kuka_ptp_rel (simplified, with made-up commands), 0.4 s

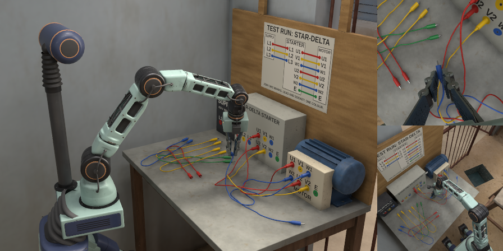R joints 9 30 10 81 11 66 -78, 596 53 122, 7 26 -96, 96 -28 -1, 12. Torso joints 214. Base. Camera -121 -1508 949, 29 87 -38, 95 -32 -1

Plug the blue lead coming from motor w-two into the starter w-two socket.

PTP_REL {A1 -5.56, A2 4.12, A3 -5.83, A4 -3.28, A5 3.53, A6 -11.67, A7 27.40}
GRIP(0.0)
